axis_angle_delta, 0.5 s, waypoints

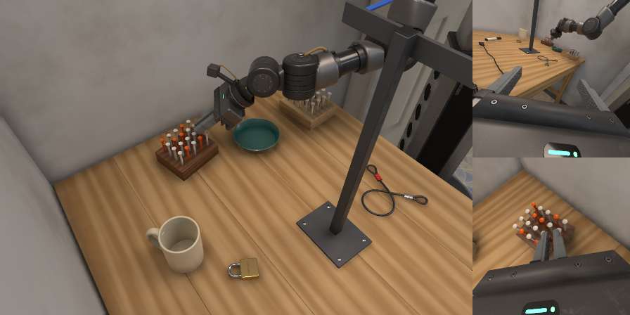R 389 -758 87, 22 -72 -66, -96 -29 0, 10. L 467 108 123, -9 -99 -7, -100 9 4, 110. Camera 983 -505 683, -64 -18 -75, -23 97 -3

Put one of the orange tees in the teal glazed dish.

right position: 0.0 0.0 2.5; gripper: 0.0
left position: 0.0 0.0 0.0
